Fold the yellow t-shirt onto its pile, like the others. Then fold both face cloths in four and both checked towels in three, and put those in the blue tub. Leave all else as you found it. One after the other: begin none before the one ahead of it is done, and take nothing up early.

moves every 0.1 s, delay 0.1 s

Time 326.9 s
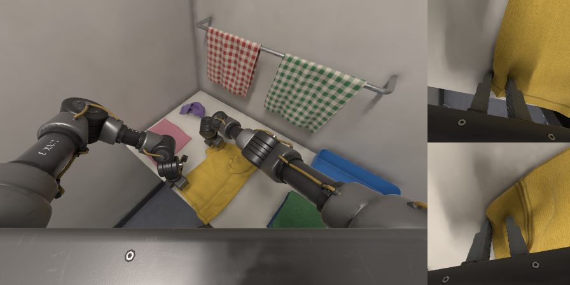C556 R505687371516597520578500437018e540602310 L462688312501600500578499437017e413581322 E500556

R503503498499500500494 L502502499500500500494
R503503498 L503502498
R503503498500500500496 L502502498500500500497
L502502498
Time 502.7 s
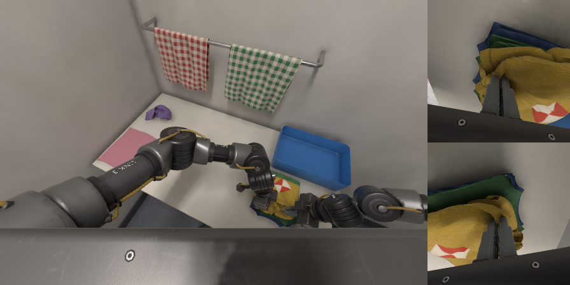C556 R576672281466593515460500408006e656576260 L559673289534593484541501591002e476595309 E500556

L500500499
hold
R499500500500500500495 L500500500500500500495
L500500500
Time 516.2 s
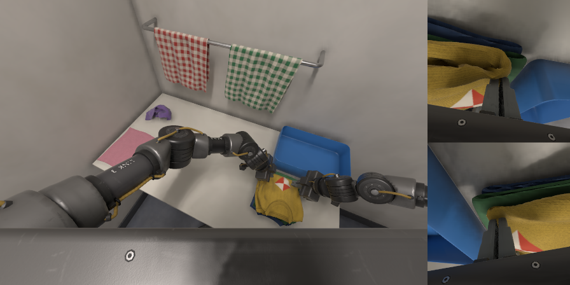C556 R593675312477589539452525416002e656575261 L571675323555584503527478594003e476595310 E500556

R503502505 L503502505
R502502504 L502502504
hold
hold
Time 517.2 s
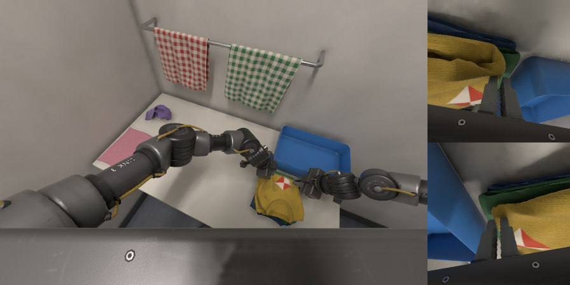C556 R595671313477589539452524415007e657572259 L571671324554584503527479594007e475592311 E500556

R505478496 L489478503499501501500
R507481495499499501503 L487481503499501502504
R510485492498499502500 L484486503499501503500
R511488489498499502503 L482488502498501503500
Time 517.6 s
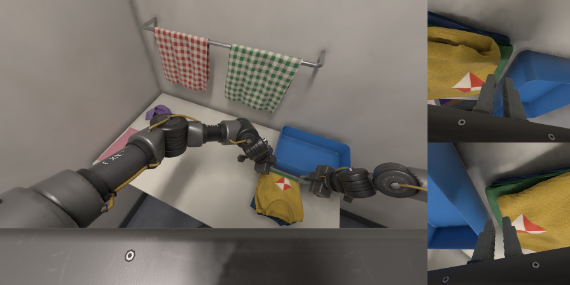C556 R598663311476590536453522415013e659565255 L565662325551586502529480594013e470587316 E500556

R512490485498499502500 L477490500498501503500
R513491481498498502503 L473491499498502503505
R514492477498498502500 L469492498498502503500e476491511
R514493474498499502500 L467493497498502503503
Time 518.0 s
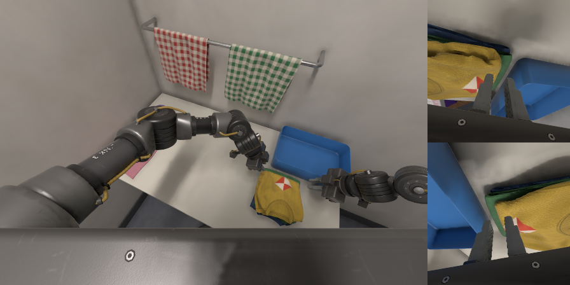C556 R604659303473590533454518413019e662558247 L554658325548588499532484593018e461584321 E500556

R515495474498499502500 L467496496498501503500
R515497475498499502503 L470497496498501502500
R512499480 L475499497499501502500
R508500485499500501500 L481500498499501502500
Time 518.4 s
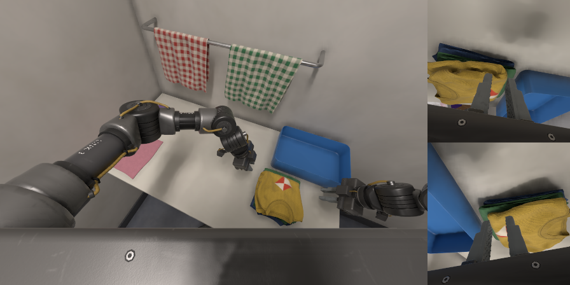C556 R610657293470590531455515412022e663551238 L541657324545589496534487593021e450583324 E500556

R505500491 L490500499
L497500500
hold
hold
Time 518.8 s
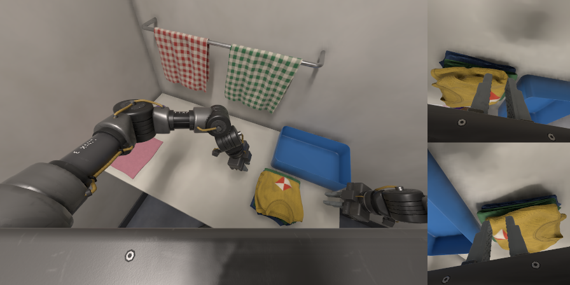C556 R611657290469590530455514412022e663549236 L538657323544590495534488593021e448583324 E500556

R494500499 L500500500
R489500498499499500495
R484501496498499499500
R479502495498499499496
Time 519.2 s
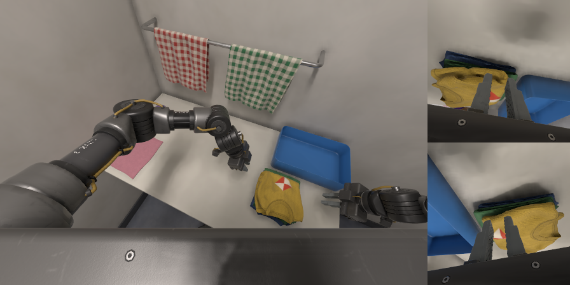C556 R607657289470591529455513411017e663551238 L538657323544590495534488593021e448583324 E500556

R477503495498499499500
R476504494498500499496
R478506495498500499500
R479508495498499499500
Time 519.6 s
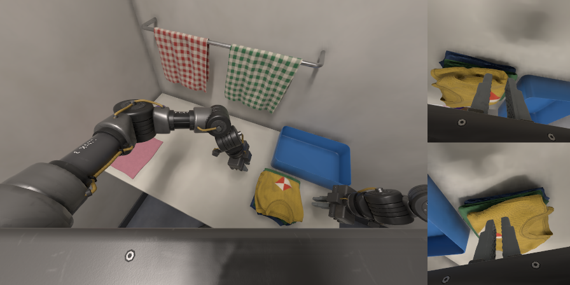C556 R597659287471592526456511411010e662557244 L538657323544590495534488593021e448583324 E500556

R482508495498499499500
R484509496498499498497
R486510496498499498500
R488512496498500499500
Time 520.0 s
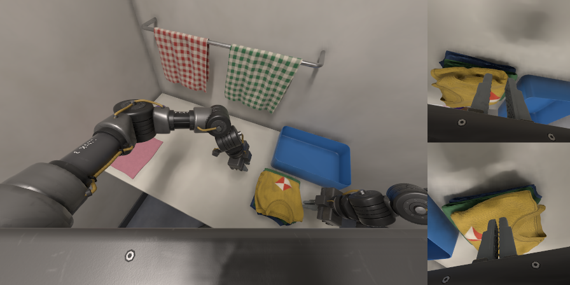C556 R590663285473593523458509410004e660564250 L538657323544590495534488593021e448583324 E500556

R491518496498500499500
R493523496499500498500e494518514
R493521497499500498500
R492515500499500498500
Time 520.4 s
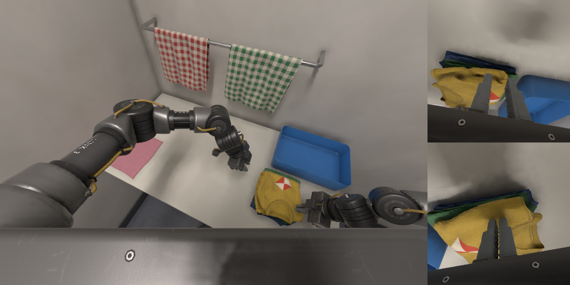C556 R587672284475595521458509410004e658572255 L538657323544590495534488593021e448583324 E500556

R485509503
R480503507500500500497
R485496506
R494490502
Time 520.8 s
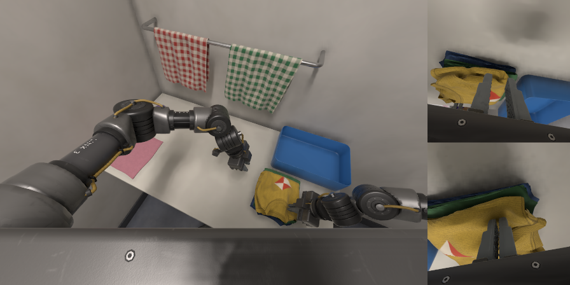C556 R580673285475595520458508410000e655577261 L538657323544590495534488593021e448583324 E500556

R501482500500500500507
R503476500
R504478499
R506481500500500500508
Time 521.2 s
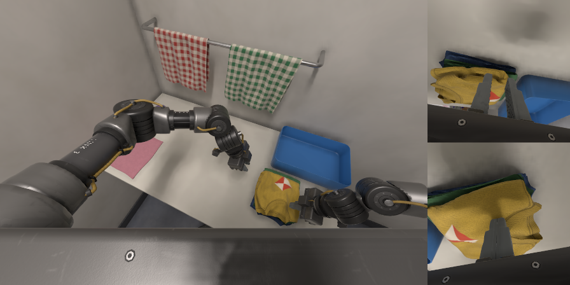C556 R581665286475595520458508410004e657572260 L538657323544590495534488593021e448583324 E500556

R509485501
R512487501500500501503
R515488501
R518488502501500501500
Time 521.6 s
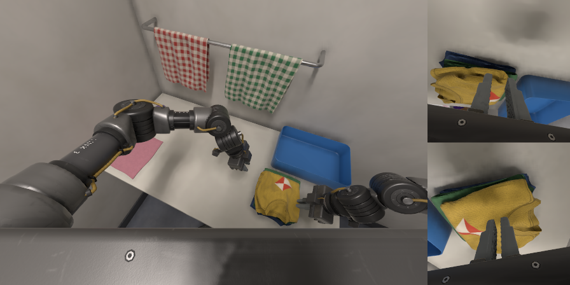C556 R587659286475595520458508410008e660565254 L538657323544590495534488593021e448583324 E500556

R520489503501500501500
R522491504
R524493504500500501500
R523496503500500501503
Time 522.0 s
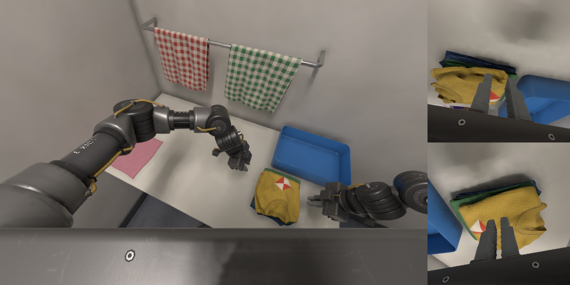C556 R596655288473594521458508410008e662557246 L538657323544590495534488593021e448583324 E500556

R518497503
R513499502
R507499501
hold
